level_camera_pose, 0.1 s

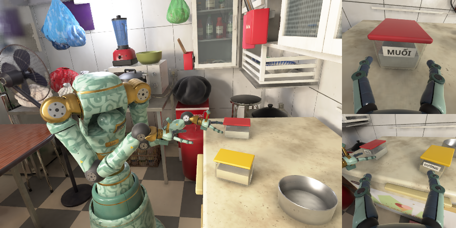R 32 358 690, 95 26 17, 17 0 -99, 83, tips 0 -50 96, 0 49 97. L 208 426 885, 93 22 -31, -31 0 -95, 83, tips 0 50 95, 0 -46 97. Camera 461, -3 36 93, 100 8 0
R508590422595526517517500401083t500500500i500500500 L552607471593522469469500405083t500500500i500500500

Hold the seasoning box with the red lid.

L556607470t500501500i500497500
